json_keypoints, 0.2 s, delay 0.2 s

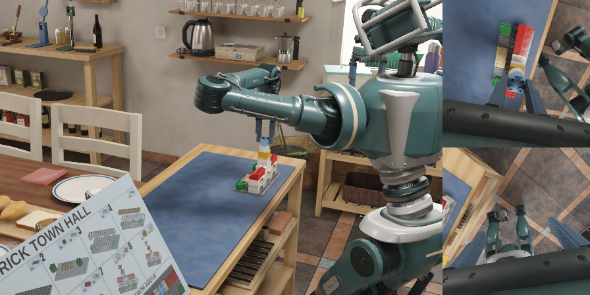R 322 -142 317, 0 0 -100, 0 -100 0, 110. L 341 234 164, 1 -1 -100, -77 -64 0, 30. Base. Camera -1014 1104 722, 83 -44 -35, -46 -89 2
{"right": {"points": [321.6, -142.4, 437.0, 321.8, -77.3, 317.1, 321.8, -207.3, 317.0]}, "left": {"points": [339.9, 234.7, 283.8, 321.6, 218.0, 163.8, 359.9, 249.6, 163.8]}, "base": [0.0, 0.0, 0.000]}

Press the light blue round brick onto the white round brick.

{"right": {"points": [322.7, -141.5, 437.2, 322.7, -76.5, 317.2, 322.7, -206.5, 317.2]}, "left": {"points": [341.4, 234.5, 283.9, 316.0, 213.2, 164.1, 365.9, 254.4, 163.7]}, "base": [0.1, 0.0, 0.000]}
